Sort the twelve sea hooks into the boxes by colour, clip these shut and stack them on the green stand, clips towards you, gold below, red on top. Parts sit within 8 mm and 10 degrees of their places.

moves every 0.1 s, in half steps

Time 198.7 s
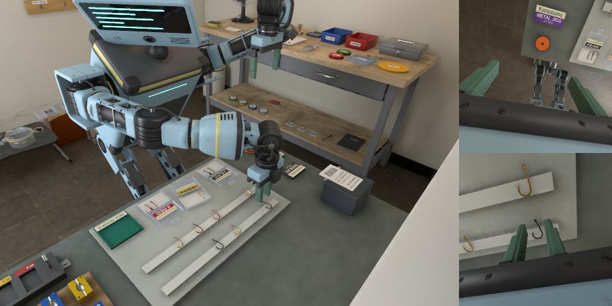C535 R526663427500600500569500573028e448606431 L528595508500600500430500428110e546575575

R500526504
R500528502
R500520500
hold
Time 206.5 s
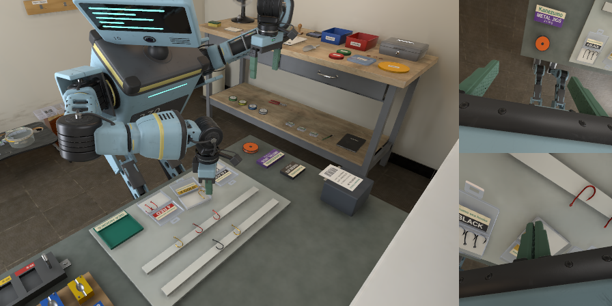C535 R484663430500600500487500401001e410597405 L528595508500600500430500428110e546576575

R461502485500600502500e461488489
R467500489502582500500
R479500492502556500500
R490500495500530502500
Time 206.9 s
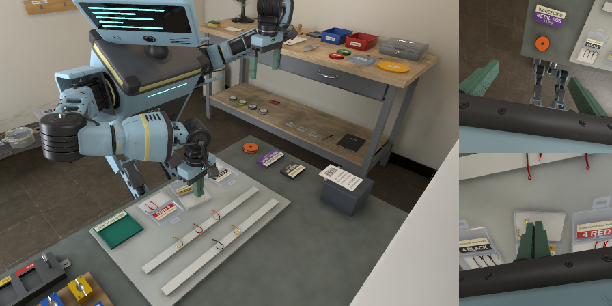C535 R477663428501600500433501426001e403596403 L528595508500600500430500428110e546575575

R496500498500512502500
hold
hold
R500502500
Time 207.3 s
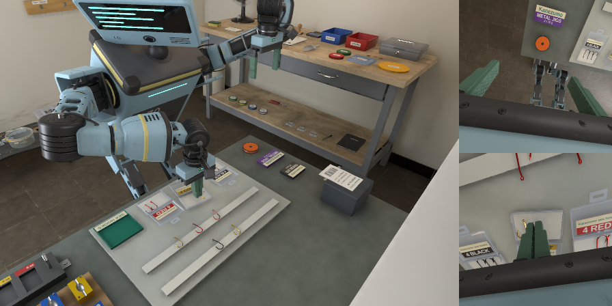C535 R476663427500600500429500430001e403596403 L528595508500600500430500428110e546575575

R502512500
R502524500
R502524500
R500518500
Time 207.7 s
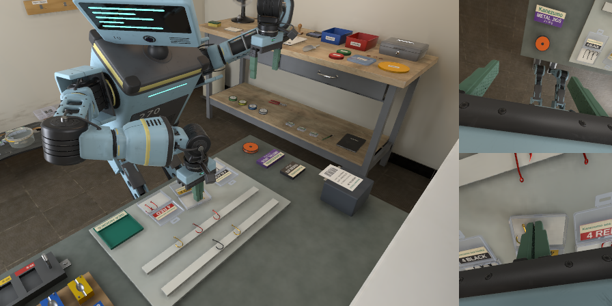C535 R477667427500600500429500430001e404598403 L528595508500600500430500428110e546575575

R500510500
R500504500500500498510
R500500500500500498508
hold
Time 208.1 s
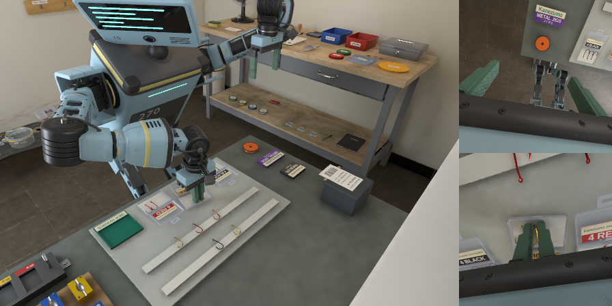C535 R476668427501600500429500430009e403599402 L528595508500600500430500428110e546575575

hold
R500496500
R504482498
R509470491
